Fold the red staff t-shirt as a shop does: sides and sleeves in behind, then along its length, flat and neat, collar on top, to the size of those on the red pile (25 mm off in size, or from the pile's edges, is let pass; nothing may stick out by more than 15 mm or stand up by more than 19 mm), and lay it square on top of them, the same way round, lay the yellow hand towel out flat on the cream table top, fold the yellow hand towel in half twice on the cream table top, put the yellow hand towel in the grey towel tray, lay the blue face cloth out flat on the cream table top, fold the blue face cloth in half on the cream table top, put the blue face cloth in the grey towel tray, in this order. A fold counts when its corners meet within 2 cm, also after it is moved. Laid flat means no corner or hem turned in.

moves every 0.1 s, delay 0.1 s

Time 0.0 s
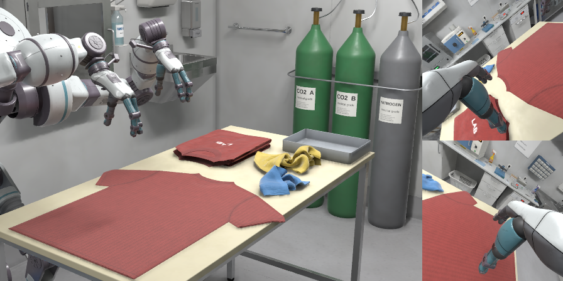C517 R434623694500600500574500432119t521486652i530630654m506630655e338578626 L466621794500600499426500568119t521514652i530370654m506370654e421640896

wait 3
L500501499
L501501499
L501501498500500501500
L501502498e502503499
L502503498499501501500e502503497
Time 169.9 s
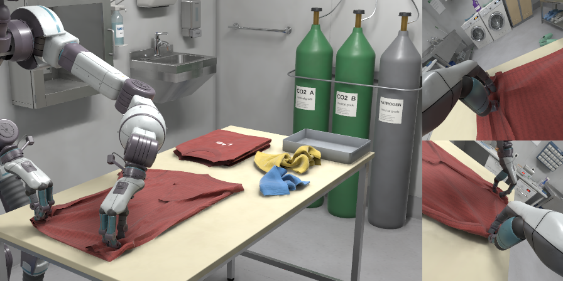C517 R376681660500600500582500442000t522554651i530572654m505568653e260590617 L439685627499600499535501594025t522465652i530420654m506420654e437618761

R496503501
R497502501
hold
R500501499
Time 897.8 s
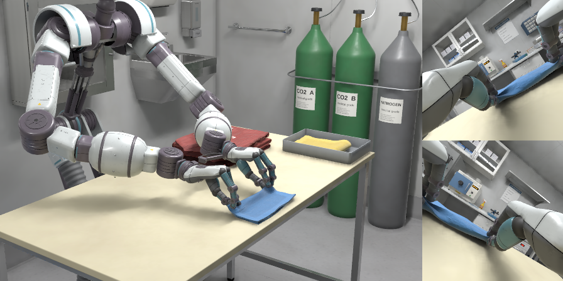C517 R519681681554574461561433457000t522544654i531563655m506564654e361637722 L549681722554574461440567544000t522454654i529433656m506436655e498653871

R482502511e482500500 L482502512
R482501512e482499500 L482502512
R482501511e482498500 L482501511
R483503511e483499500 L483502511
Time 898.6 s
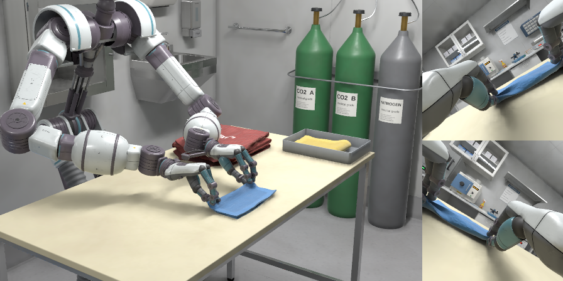C517 R504682691554574461560433457000t522544654i531563655m506564654e345636722 L534681731554574460440567543000t522454654i529433656m506436655e496659881

R491501507e490499500 L489507508
R493501505e492500500 L491508507
R497500503e495499499 L494509506
R499500502 L497509504
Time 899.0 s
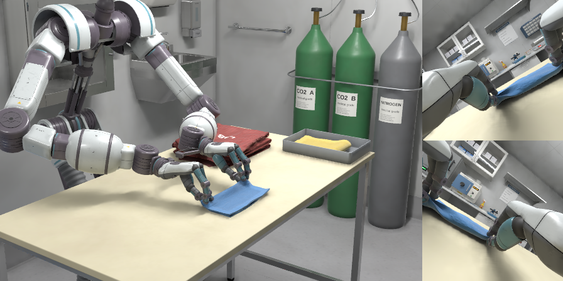C517 R498682694554574461560433457000t522544654i531563655m506564654e340635722 L528680734554574460440568543000t522454654i529433656m506436655e494661883

R502500500500500500500 L502509503
hold
hold
R509501498 L509509502
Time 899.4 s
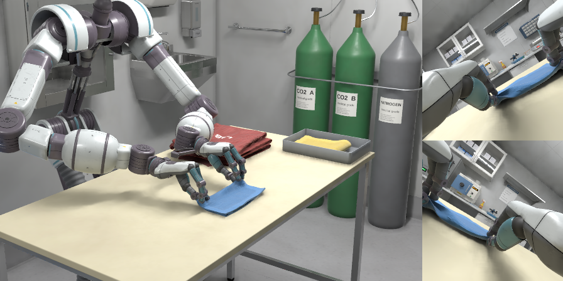C517 R496682695555574461560433457000t522544654i531563655m506564654e339635722 L526680734555574460440568543000t522454654i529433656m506436655e494661883

hold
hold
hold
hold
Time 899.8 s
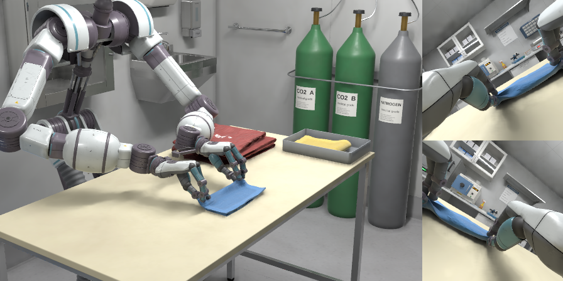C517 R496682695555574461560433457000t522544654i531563655m506564654e340635722 L526680735555574460440568543000t522454653i529433656m506436655e494662884

hold
hold
hold
hold
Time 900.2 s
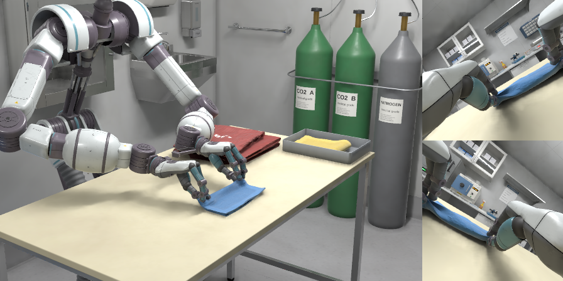C517 R497681695555574461560433457000t522544654i531563655m506564654e340635722 L526680735555574460440568543000t522454653i529433656m506436655e494662884

hold
hold
hold
hold
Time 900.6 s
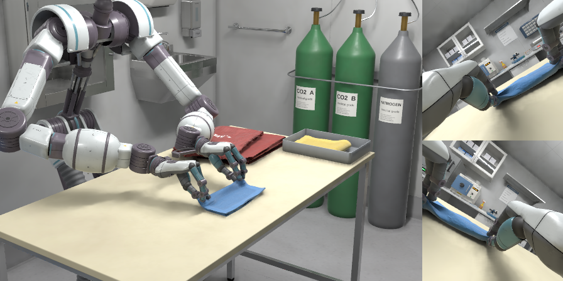C517 R497681695555574461560433457000t522544654i531563655m506564654e340635722 L526680735555574460440568543000t522454653i529433656m506436655e494662884

hold
hold
hold
L502496497499500500500
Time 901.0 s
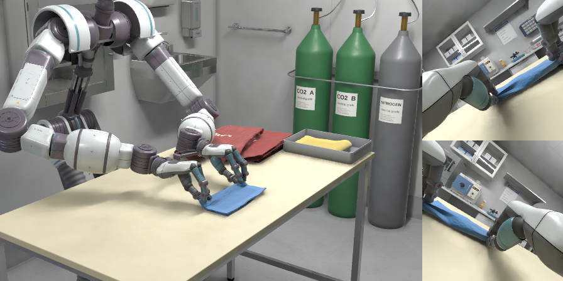C517 R498682695555574461560433457000t522544654i531563655m506564654e340635722 L528683736554575461440567544000t522454653i529433656m506437654e494662885

hold
hold
hold
hold
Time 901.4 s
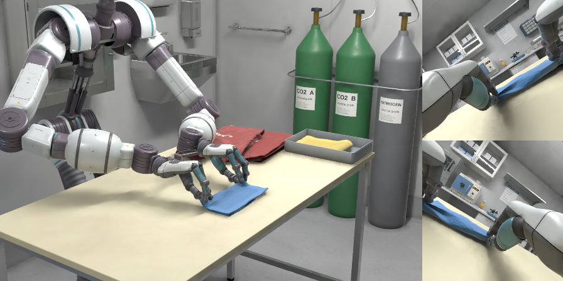C517 R499681694555574461560433457000t522544654i531563655m506564654e340635722 L528682736554574461440567544000t522454653i529433656m506437654e494662884

hold
hold
R501497501e497514512 L500495499e478512500
R502486500499500499500e495528531 L501484498499500499500e449523498
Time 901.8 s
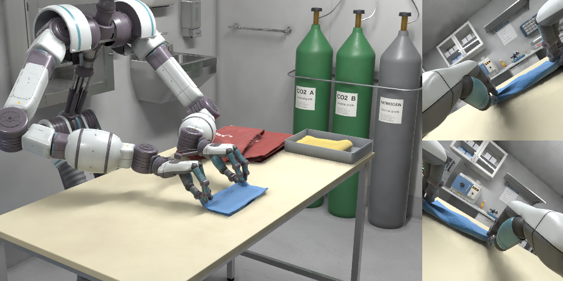C517 R498681694555574461560433457000t522544654i531563655m506564654e340635722 L528682735554574461440567543000t522454653i529433656m506437654e494662884

R501476499e496532543 L501475499e431520494
R499473499e500527547 L501471500e427510489
R498477500e504522548 L500476501e429502486
R498487501e507519548 L499486502e432496485
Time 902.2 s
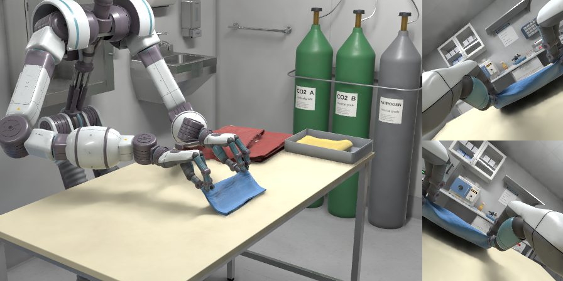C517 R500670694556573461560432458000t522544654i531563655m506564654e339646737 L529670734554574460440568543000t522454653i529433656m506437654e470668881

R498499502500500501500e509516548 L498499502e435491485
R497510503501501501500e509518541 L496510503501499500500e444497486
R498511502501501501500e505515523 L496512502e467503491
Re502509508 Le487506497
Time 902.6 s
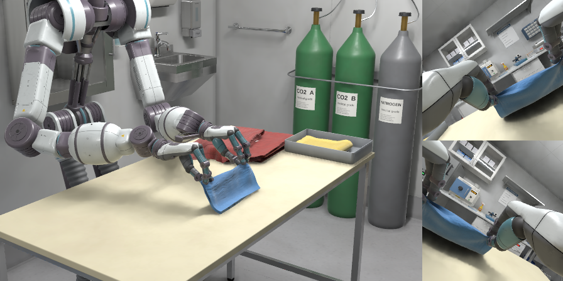C517 R499666694555574461560432457000t522544654i531563655m506564654e342652755 L529666735554574460440567543000t522454653i529433656m506437654e444665875

R502497499
hold
hold
hold
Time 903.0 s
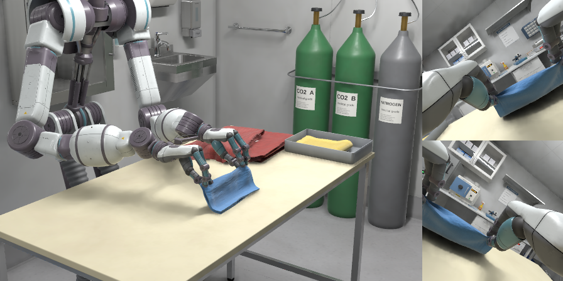C517 R499668694554574461560433456000t522544654i531563655m506564654e343654757 L528668735555574461440567543000t522454653i529433656m506437654e441667874

hold
hold
R500500500501500502500 L500501500501500502500e506499501
R500500499502500503500 L500500500502500504500e514497502
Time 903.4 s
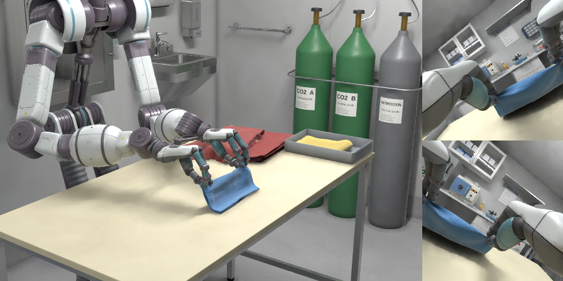C517 R498669694554575461560433456000t522544654i531563655m506564654e343654757 L528668735554574461440567543000t522454653i529433656m506437654e441667874

R499498498504500505500 L500499499504500506500e523493502
R499500498505500508500 L500499498506500507500e529491501
R500497497506500508500 L499498497506500508500e531489499
R498500498506499509500 L499500498506500509500e530488498
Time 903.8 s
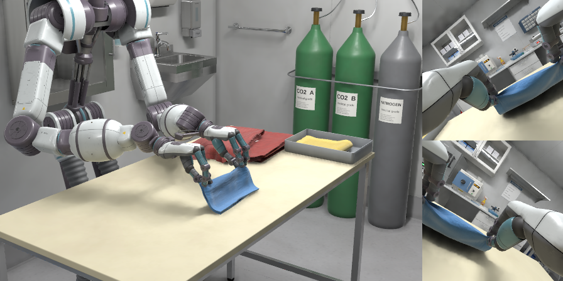C517 R498668694547581465566441453000t522544654i531563655m506563654e343649750 L528668735548581466434559547000t522454654i529433656m506437654e449664874

R498499498505499507500 L499499497505501508500e525489497
R498498497504500505500 L498499497504501506500e518491497
R496501497503500504500 L495501497503500504500e512493497
R495499495 L495498495e511493497
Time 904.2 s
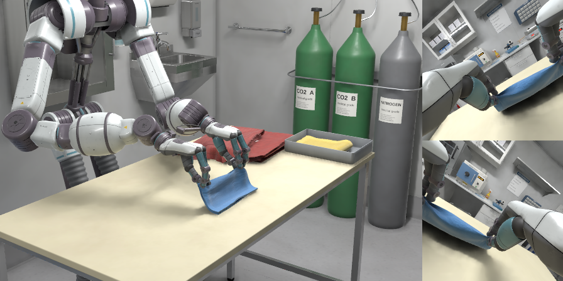C517 R497668693540587471571451449000t522544654i531563655m506563654e343642742 L527668734539587472429548551000t522455654i529433656m506438654e460660873

R492500491501500501500 L492500491501500501500e512493496
R489501488501500501500 L491501489501500501500e507494492
R488499486 L489500486
R486500484501500501500 L486500484501500501500
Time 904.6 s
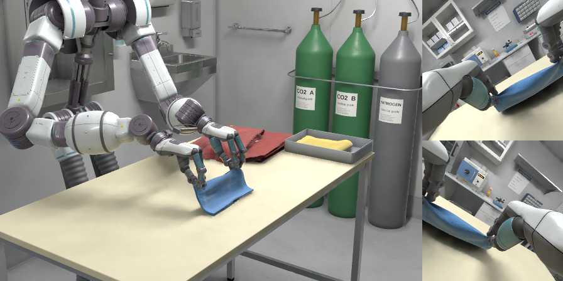C517 R493668689538588473572453449000t522544654i531563655m506563654e341638739 L523668730538588473428547551000t522455654i529433656m506438654e464657871

R484501482 L483500482501501502500e501493486
R484500481 L483499480e511488487
R483500480500500501500 L484500480e513486486
R482501479 L482501479500500501500e511485484
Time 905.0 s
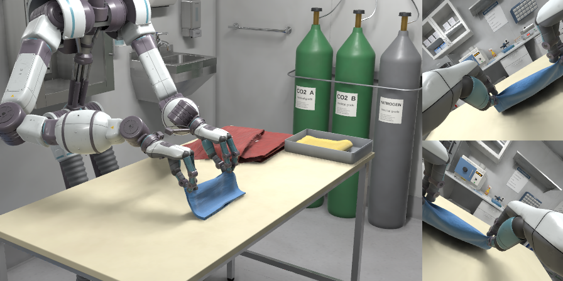C517 R487668681537589473572454448000t522544654i531563655m506563654e336634736 L516668722537589473428545552000t522455654i529433656m506438654e465654865

R481500477 L481501478e514482483
R481501478501500500500 L480500478e516480481
R481501479 L481500479501500501500e513480481
R482500478 L482500479e509481480
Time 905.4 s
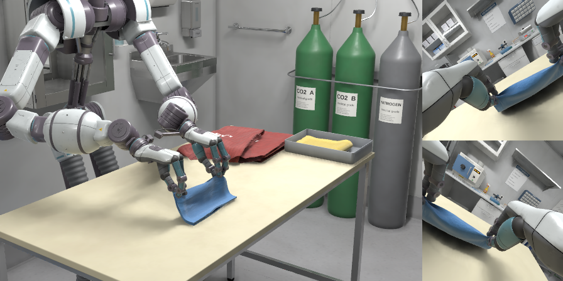C517 R478668672537589474573455448000t522544654i531563655m506563654e330628732 L508668712537589474427545552000t522455654i529433656m506438654e470646857

R483500479500500501500 L484500480e507481480
R484501481 L484501481e505482481
R486499483 L485499483e505482482
R487500485 L487500485e505482484
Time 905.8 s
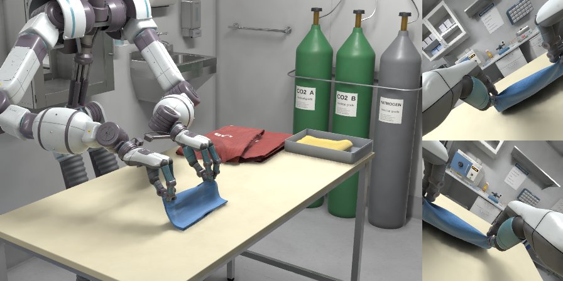C517 R471668663536590474573456448000t522544654i531563655m506563654e325622729 L501668704536590474427544552000t522455654i529433656m506438654e473638848

R489500487 L489501488e503485486
R491500489 L491499489e501488488
R494500493 L494500493e502491491
R496500495 L496500496e503493495
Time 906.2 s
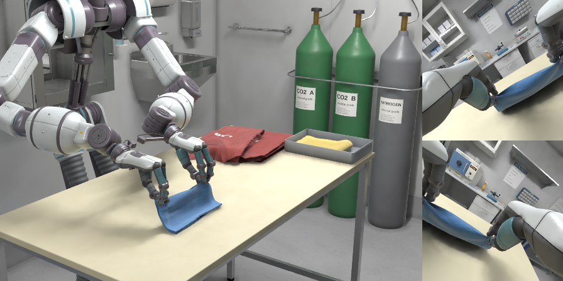C517 R467668657536590474573456448000t522544654i531563655m506563654e322617727 L496668698536590474427544552000t522455654i529433656m506438654e475630841

L499500498501500501500e503496497
L500499499e501498499
Le500500501
R500499500
